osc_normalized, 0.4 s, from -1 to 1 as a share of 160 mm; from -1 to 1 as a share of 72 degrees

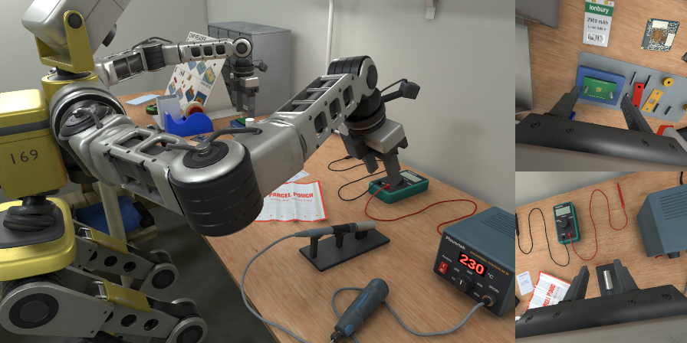R 498 -409 143, 47 0 -88, 0 -100 0, 45. L 549 246 69, 0 0 -100, 1 -100 0, 74. Base. Camera 7 -834 460, 42 78 -46, 87 -48 -2

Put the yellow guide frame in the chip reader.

[0.000, 0.000, 0.000, 0.000, 0.000, 0.000, 0.17, -0.009, -0.456, 0.106, -0.002, 0.008, -0.041, 0.27, 0.000, 0.000, 0.000]
